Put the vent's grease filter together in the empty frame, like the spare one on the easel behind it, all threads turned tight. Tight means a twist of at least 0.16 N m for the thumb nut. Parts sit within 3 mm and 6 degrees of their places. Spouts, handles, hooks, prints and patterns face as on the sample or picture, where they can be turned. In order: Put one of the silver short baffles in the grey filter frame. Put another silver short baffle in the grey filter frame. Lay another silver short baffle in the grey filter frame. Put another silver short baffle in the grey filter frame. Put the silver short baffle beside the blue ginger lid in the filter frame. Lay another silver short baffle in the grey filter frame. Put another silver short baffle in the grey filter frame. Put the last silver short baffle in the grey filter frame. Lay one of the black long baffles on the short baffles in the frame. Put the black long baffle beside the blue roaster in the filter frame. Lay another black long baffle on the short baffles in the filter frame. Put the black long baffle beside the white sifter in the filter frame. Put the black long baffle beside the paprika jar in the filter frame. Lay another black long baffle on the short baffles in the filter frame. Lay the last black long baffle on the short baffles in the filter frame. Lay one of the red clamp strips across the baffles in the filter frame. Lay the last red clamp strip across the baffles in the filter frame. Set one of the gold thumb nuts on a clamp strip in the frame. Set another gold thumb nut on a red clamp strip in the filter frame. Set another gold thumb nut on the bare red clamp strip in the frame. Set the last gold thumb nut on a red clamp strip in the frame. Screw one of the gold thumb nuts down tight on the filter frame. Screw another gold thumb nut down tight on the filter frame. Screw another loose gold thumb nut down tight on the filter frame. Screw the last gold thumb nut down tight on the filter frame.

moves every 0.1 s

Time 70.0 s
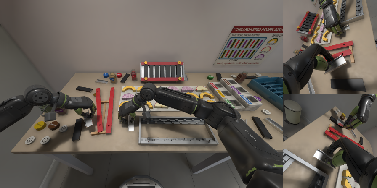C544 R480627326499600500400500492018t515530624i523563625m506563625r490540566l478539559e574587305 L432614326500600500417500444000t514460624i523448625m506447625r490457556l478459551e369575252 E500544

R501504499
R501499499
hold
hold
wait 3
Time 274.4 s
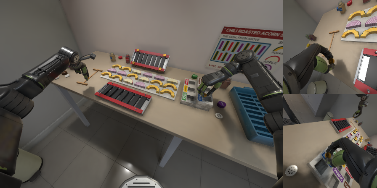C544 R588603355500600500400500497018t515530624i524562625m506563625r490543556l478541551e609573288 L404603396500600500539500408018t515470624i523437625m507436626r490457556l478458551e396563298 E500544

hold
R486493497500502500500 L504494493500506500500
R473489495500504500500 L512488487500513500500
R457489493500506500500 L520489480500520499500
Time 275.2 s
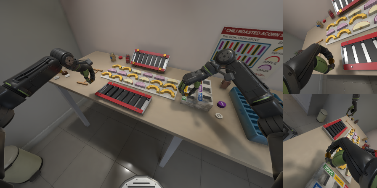C544 R556599351501600500401501513018t515530624i524562625m506563625r490543556l478541551e607578288 L419600382499600500488500401018t515470624i523437625m506437626r490457556l478458551e386565288 E500544

R436498491501510500500 L527512474500528499500
R437500491501509501500 L520523480499521499500
R437502491500509501500 L512530488499512499500
R436505491500510500500 L506526494500506499500e499508497
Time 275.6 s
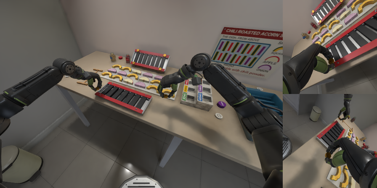C544 R527599348501600500404501527018t515530624i524562625m506563625r490543556l478541551e598581295 L428610374500600500458500409018t515470624i523437625m506437626r490457556l478458551e384570285 E500544

R436508491500510500500 L502518497
R439512490500509501500 L500508498
R444516491501508501500 L501502499
R456520492501506500500
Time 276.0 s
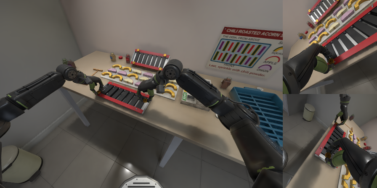C544 R500604344501600500408501540018t515530624i524562625m506563625r490543556l478541551e584585302 L428615373500600500456500410018t515470624i523437625m506437626r490457556l478458551e384571284 E500544

R468523494500505500500
R484521497500503501500e490509500
R495516498
R501508499
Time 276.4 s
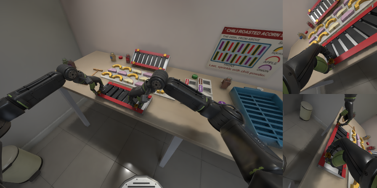C544 R491614343501600500410501544018t515530624i524562625m506563625r490543556l478541551e578589303 L429615373501600500456500410018t515470624i523437625m506437626r490457556l478458551e384571284 E500544

R501502499
R501500499
hold
hold
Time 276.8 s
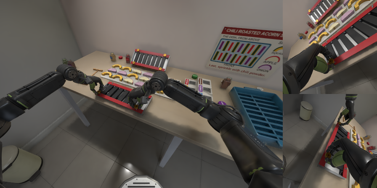C544 R491615343500600500410500544018t515530624i524562625m506563625r490543556l478541551e578590303 L429615373501600500456500410018t515470624i523437625m506437626r490457556l478458551e384571284 E500544

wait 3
R502498499 L502498498
hold
R502499499 L502498499
hold
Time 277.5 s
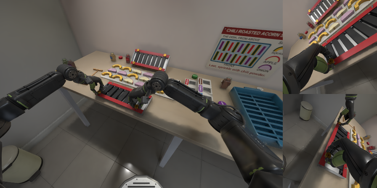C544 R491615343500600500410500544018t515530624i524562625m506563625r490543556l478541551e578590303 L429615373501600500456500410018t515470624i523437625m506437626r490457556l478458551e384571284 E500544

hold
hold
R500499499500501500500 L502499499
R499500498 L502500499500500501500
R499501498 L502501498
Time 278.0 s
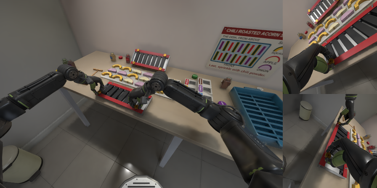C544 R491615343500600500410500544018t515530624i524562625m506563625r490543556l478541551e578590303 L429615373500600500456500410018t515470624i523437625m506437626r490457556l478458551e384571284 E500544

R500502499 L501502498
R501503499 L501502499
R501503499 L501502499
R501502499 L501502499
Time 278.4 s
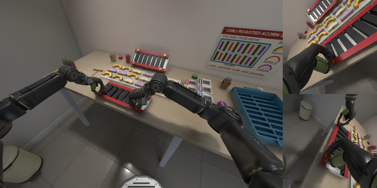C544 R491617343500600500410500544018t515530624i524562625m506563625r490543556l478541551e578591302 L429617373500600500456500410018t515470624i523437625m506437625r490457556l478458551e384572284 E500544

R501502499 L501502499
L501501499
hold
hold
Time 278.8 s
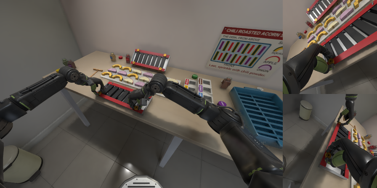C544 R491617343500600500410500544018t515530624i524562625m506563625r490543556l478541551e578591302 L429618373500600500456500410018t515470624i523438625m506437625r490457556l478458551e384572284 E500544

R502499499501503500500 L501499499501503500500
R501499499501508500500 L501499499501508500500
R501499498500521500500 L501499498500520500500
R501499499500533500500 L501498499499533500500
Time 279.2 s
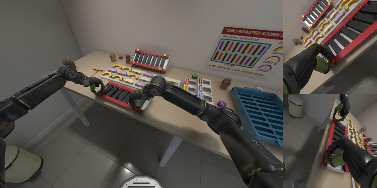C544 R491617343500600500423500564018t515530624i524562625m506563625r490543556l478541551e578592302 L429618373500600500437500422018t515470624i523438625m506437625r490457556l478458551e385573285 E500544

R501499499501541500500 L501498499499541500500
R501499499501545500500m500493497 L501498499500545499500
R501498499500536500500t501507498i499496499m500496498 L502498499501537499500t500493498i500503499m500503499
R501498499500518500500t500499500i500499500m500499500 L502498499501518500500t499500500i500501500m500500501
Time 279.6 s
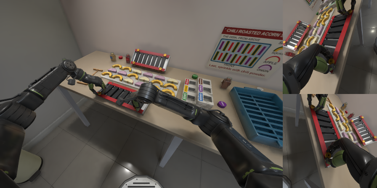C544 R491617343500600500468500595019t515529624i524563625m506563625r490543556l478541551e570595302 L429618373501600500405501468019t516472624i523438625m506437625r490457556l478458551e395574294 E500544

R501497499t500498500i500502500m500502500 L502497499t500502500i500498500m500497500
R501497499t500497500i500504500m500505500 L501496498t500503500i500495500m500495500
R501490499t500493500i500509500m500509500r500499502l500500501 L501490498t500507500i500490500m500490500r500501502l500501501
R501480499500499500500r501497503l501497503 L500480499t500507500i500492500m500493500r500503503l501502505
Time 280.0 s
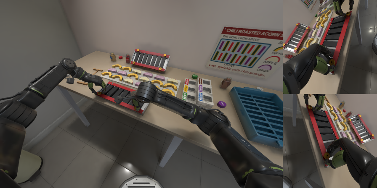C544 R491614343500600500470500595032t515523625i524569625m506571626r490542557l478541552e569595303 L429615373500600500405500469032t516477624i523430625m506429626r490458557l478459551e395573295 E500544

R500472499500493500500t500496500m500504500r500499505l501498505 L500471500500494500500t500503500r500502506l500501504
R500468499500483500500r500499504l501499503 L500466499500484500500r500501504l501502504e487486492
R501473499500476500500l500500502 L501471499500476500500i501500500l501501504e482487486
R502486499500473500500r500500502l500500502 L501485499500472501500r500500502l501501504
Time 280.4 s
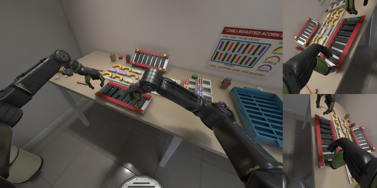C544 R491603343501600501445500583037t515521625i524572625m506573626r490541561l478539556e571588305 L429603373500600500417500445036t516479624i524428625m506428626r490460562l479461557e390568291 E500544

R502497499500472500500r500500502 L501496499500472501500r500500502l500500503
R501500500499473501500r500500502l501500502 L502499499501473500500r500500502
R501500500499476501500r500500502 L501499499501476500500r500500502
R501499499500479501500r500500502l500500502 L501499499500479500500r500500502
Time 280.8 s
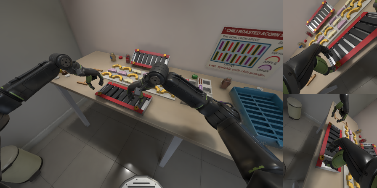C544 R491603343500600500417500556037t515521625i524572625m506573626r490541564l479539558e575587305 L429603373499600501444500417036t516479624i524428625m506428626r490460565l479461560e385567286 E500544

R501499499500485501500r500500502l500500502 L501498498500484500500
R502499499500490500500 L501498498500489500500
R501499498500494500500 L501498499500494500500
R501499499
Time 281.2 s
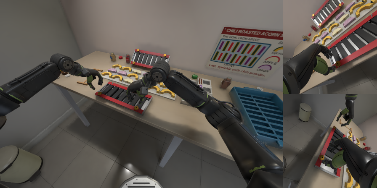C544 R491603343500600500410500544037t515521625i524572625m506573626r490541566l478539560e575587305 L429603373500600500456500410036t516479624i524428625m506428626r490460566l479461560e384566285 E500544

hold
hold
hold
B500498500
B499494500
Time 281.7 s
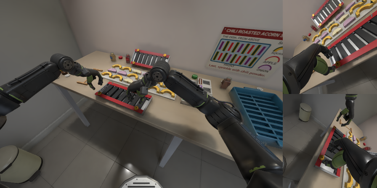C544 R491603343500600500410500544037t515521625i524572625m506573626r490541566l478539560e575587305 L429603373500600500456500410036t516479624i524428625m506428626r490460566l479461560e384566285 E500544

B498488500
B497481500
B496474500
B495468500
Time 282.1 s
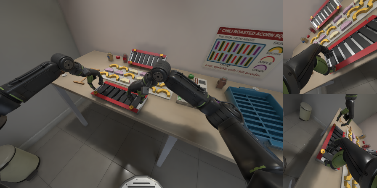C544 R492603343500600500410500545037t515521625i524572625m506573626r490541566l478539560e575587305 L430603373500600500456500410036t516479624i524428625m506428626r490460566l479461560e383566285 E500544

B495463500
L501499499 B494458499
B493453499
B492449500
